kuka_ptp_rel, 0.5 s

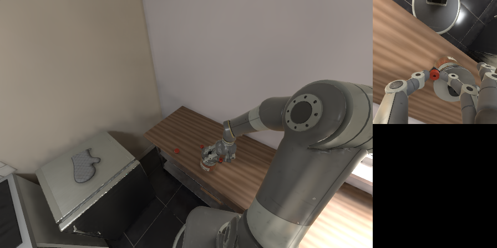R joints 17 17 23 129 -22 42 -90, 462 28 182, 0 0 -100, -5 100 0, 21, tips 0 -24 176, 30 104 172, 0 20 178, -30 104 172. Torso joints 899. Base. Camera 21 171 882, 71 13 -69, 18 -98 0

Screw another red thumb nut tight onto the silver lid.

PTP_REL {A1 -10.71, A2 -0.60, A3 -11.48, A4 -0.23, A5 5.37, A6 -0.57, A7 52.83}
GRIP(6.2)
